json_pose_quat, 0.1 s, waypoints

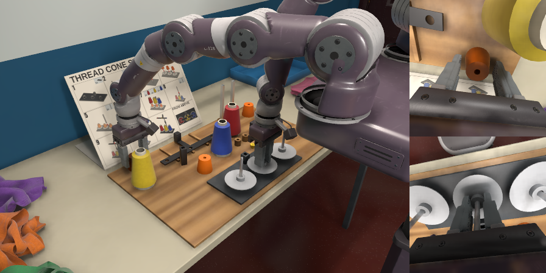R 292 47 62, 0 0 -100, -2 100 0, 23. L 580 297 44, 0 -1 -100, 0 100 -1, 57. Base. Camera -178 746 656, 61 -59 -53, -70 -71 0
{"right": {"position": [0.292, 0.047, 0.062], "rotation": [0.002, 0.008, -1.000, 0.002], "gripper": 0.023}, "left": {"position": [0.580, 0.297, 0.044], "rotation": [0.002, 0.001, -1.000, 0.003], "gripper": 0.057}, "base": [0.000, 0.000, 0.000]}

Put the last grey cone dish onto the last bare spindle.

{"right": {"position": [0.292, 0.047, 0.061], "rotation": [0.001, 0.000, -1.000, 0.000], "gripper": 0.016}, "left": {"position": [0.581, 0.297, 0.044], "rotation": [0.001, 0.000, -1.000, 0.000]}, "base": [0.001, 0.000, -0.001]}
